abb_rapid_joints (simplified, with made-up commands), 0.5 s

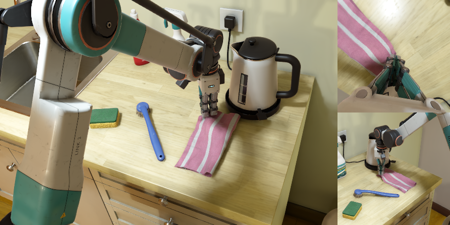R joints -4 35 133 0 90 46, 654 49 961, 0 0 -100, 67 74 0, 3. Torso joints 130. Camera -9 -417 1722, 53 51 -68, 61 -78 -11
MoveAbsJ [-4.3,35.5,133.0,0.2,89.8,46.4], v10, fine, tool0;
g_MoveTo 2.6;
Set_torso [130.4];

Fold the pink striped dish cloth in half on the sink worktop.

g_MoveTo 38.1;
